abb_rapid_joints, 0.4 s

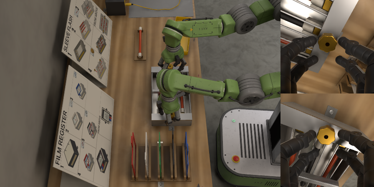R joints -24 11 61 35 130 134 -54, 544 9 77, 0 0 -100, -88 -48 0, 34, tips 19 -25 147, 18 25 147, -18 23 147, -18 -23 147. L joints 6 3 59 50 121 146 53, 548 249 76, -1 0 -100, -47 88 1, 34, tips 18 25 147, 18 -25 147, -18 -23 146, -18 23 146. Torso joints 740. Base. Camera 540 963 1349, 9 -54 -84, -99 -9 -4
T_ROB_R: MoveAbsJ [-24.0,10.6,60.7,34.7,130.4,133.9,-54.0], vmax, fine, tool0;
T_ROB_R: g_MoveTo 33.7;
T_ROB_R: Set_thumb [18.6,-24.8,146.9];
T_ROB_R: Set_index [18.4,25.0,146.9];
T_ROB_R: Set_middle [-18.4,23.1,146.6];
T_ROB_R: Set_ring [-18.4,-23.3,146.9];
T_ROB_L: MoveAbsJ [6.1,2.7,59.0,50.0,120.9,146.3,52.9], vmax, fine, tool0;
T_ROB_L: g_MoveTo 33.8;
T_ROB_L: Set_thumb [18.0,24.8,147.1];
T_ROB_L: Set_index [18.4,-25.0,146.9];
T_ROB_L: Set_middle [-18.4,-23.3,146.3];
T_ROB_L: Set_ring [-18.4,23.0,146.4];
Set_torso [740.1];
Set_base [0.0,0.0,0.0];

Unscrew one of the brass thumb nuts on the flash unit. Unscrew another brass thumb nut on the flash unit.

T_ROB_R: MoveAbsJ [-23.3,17.8,48.1,42.2,127.2,138.4,-3.0], vmax, fine, tool0;
T_ROB_R: Set_thumb [18.6,-24.6,147.0];
T_ROB_R: Set_index [18.4,25.4,146.9];
T_ROB_R: Set_middle [-18.4,24.0,146.8];
T_ROB_R: Set_ring [-18.4,-24.1,147.1];
T_ROB_L: MoveAbsJ [4.2,-0.6,67.7,41.8,126.1,139.9,4.5], vmax, fine, tool0;
T_ROB_L: g_MoveTo 33.6;
T_ROB_L: Set_thumb [18.0,24.9,147.0];
T_ROB_L: Set_index [18.4,-24.9,147.1];
T_ROB_L: Set_middle [-18.4,-24.2,146.4];
T_ROB_L: Set_ring [-18.4,23.9,146.5];
Set_base [0.0,0.1,0.0];
